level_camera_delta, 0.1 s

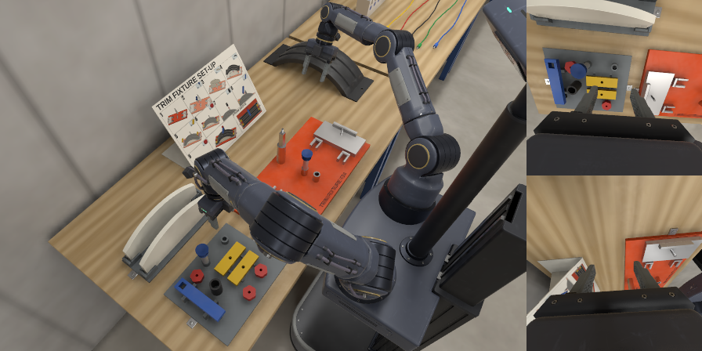R 187 885 1138, -24 90 -35, 81 -1 -58, 70. L -118 871 507, 0 100 0, 58 0 81, 60. Base. Camera 1046, -1 80 60, 100 1 0

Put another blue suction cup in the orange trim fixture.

R500500500 L456504454500500500500 B500500500
